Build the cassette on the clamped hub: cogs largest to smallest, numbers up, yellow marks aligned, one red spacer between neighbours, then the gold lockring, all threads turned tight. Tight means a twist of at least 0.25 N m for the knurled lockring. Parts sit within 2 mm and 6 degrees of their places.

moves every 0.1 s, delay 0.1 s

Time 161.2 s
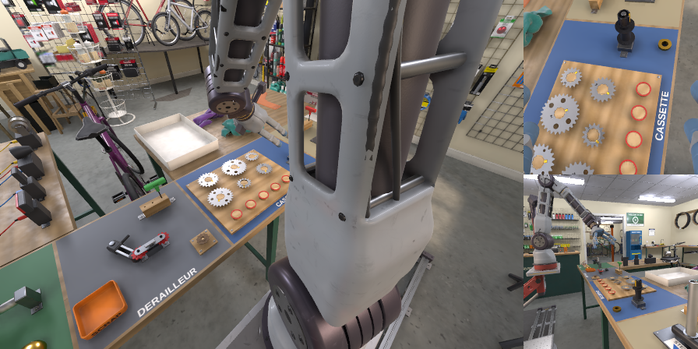C542 R499587391526572565585514450126t518426647i518574647m482574647r482426647e514476291

hold
B500495500
B500482500
B500466500
B499455500
B499451501
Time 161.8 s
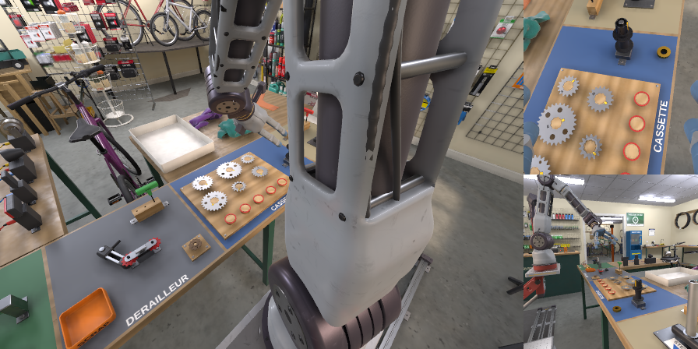C542 R499587391526572565585514450126t518426647i518574647m482574647r482426647e512476289

B500455501
B500467500
B500484500
hold
hold
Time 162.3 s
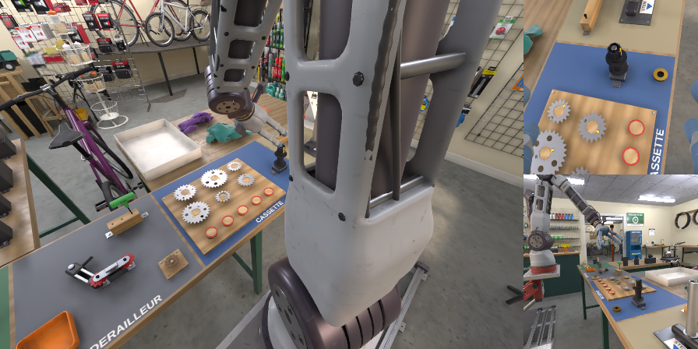C542 R499587391526572565585514450126t518426647i518574647m482574647r482426647e515476291

hold
hold
hold
R497501502497505511500t500501500
R494503503495511522500t500504500i500496500m500496500r500504500
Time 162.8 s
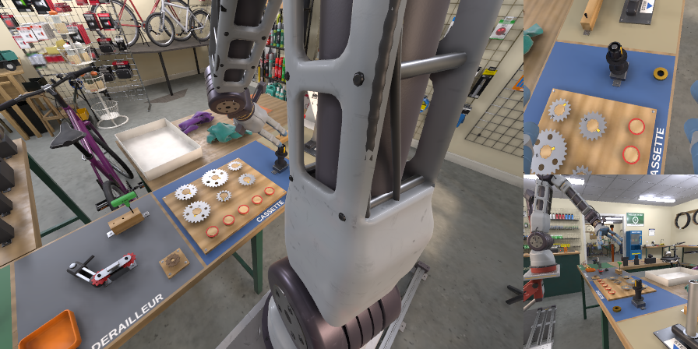C542 R498587392521576561580522445126t518427647i518574647m482574647r482426647e515476290

R492505505495516528500t500507500i500493500m500493500r500507500
R491507506495521530500t500509500i500490500m500490500r500510500
R490508506494523530500t500504501i500494502m500494502r500506502
R489509506493522528500t500497500i500501500m500501500r500499500
R488512506492523527500t500499499i500499499m500499499r500501499
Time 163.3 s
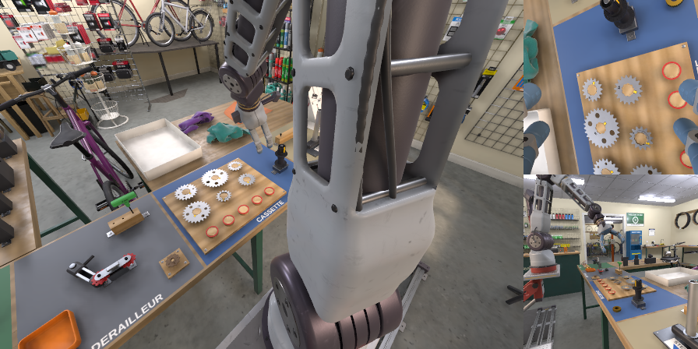C542 R493591394500587549539545420115t518434647i518565648m482565648r482435648e516477294

R486514507492525526500t500502499
R485515507493527523500t500505499i500497499m500497499r500503499
R485515507495528519500t500516502i500480502m500480502r500520502
R485515506495529516500t500499500i500499500m500499500r500501500
R485515506495529515500t500498499
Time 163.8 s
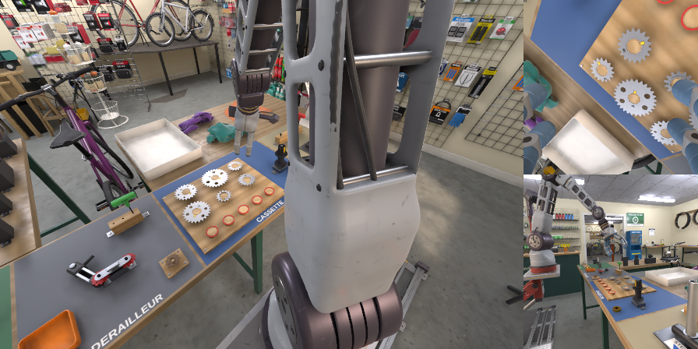C542 R484600398487590542470537412099t518441647i518555648m482555648r482445648e514480305

R485515506494529514500t500494499
R485515506494530514500
R486515507494530514500
R486514507494529514500i500501500m500501500r500499500
R485515507493530513500
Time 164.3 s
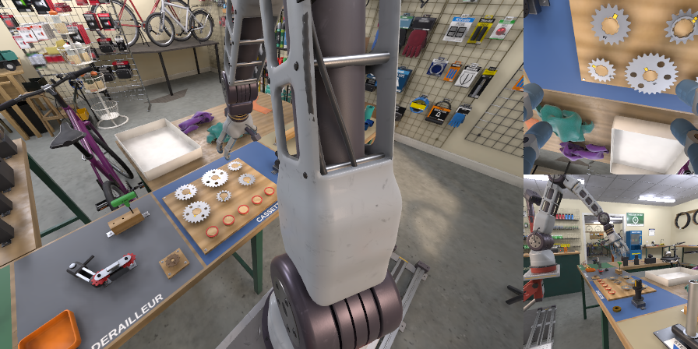C542 R477608401486591539424515437108t518437647i518561647m482561647r482439647e509484314

R485515507493530513500
R486516506494530512500
R486515506494530512500
R485516506494530512500
R486515507494530512500
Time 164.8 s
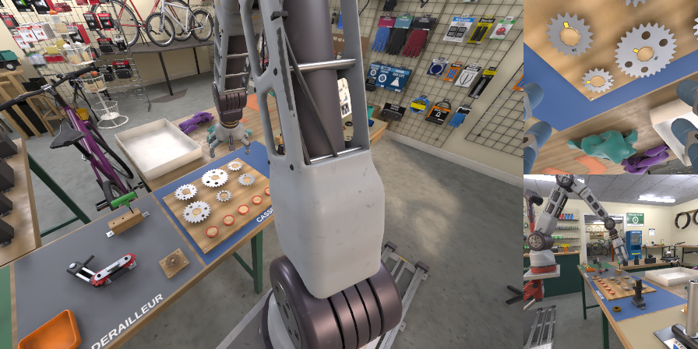C542 R469616405486593535401489488109t518437647i518562647m482562647r482438647e503490323

R486515507493530511500
R486516507493531511500
R486516506494531511500
R486515506495530512500
R486516506495530511500
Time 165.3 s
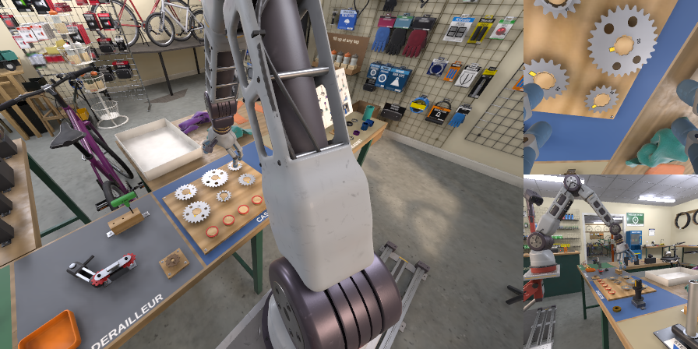C542 R461625408485594532416471546109t518437647i518562647m482562647r482438647e497496331

R486516506494531510500
R486516506493531510500
R487515507493531510500
R488515507490531506500
R489513506485532503500
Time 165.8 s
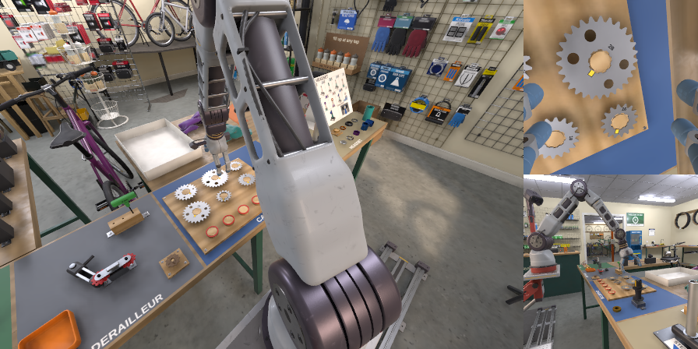C542 R453634412488596524467473591109t518437647i518562647m482562647r482438647e491504338

R490511506483533500500
R491509505484532498500
R493508504486528497500
R495506503489523496500
R497504502493515497500
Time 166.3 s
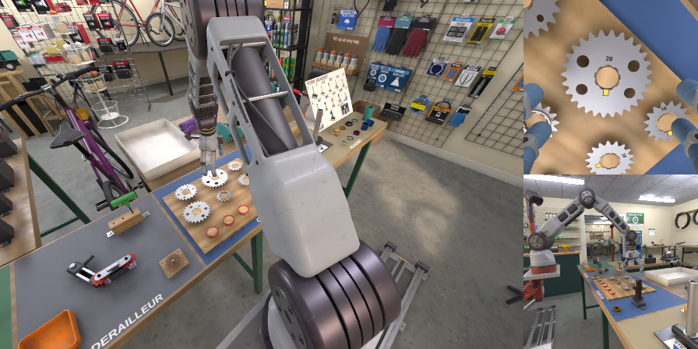C542 R449638413499600502514498599109t518437647i518562647m482562647r482438647e485516347

hold
hold
hold
R498510501
R497520501
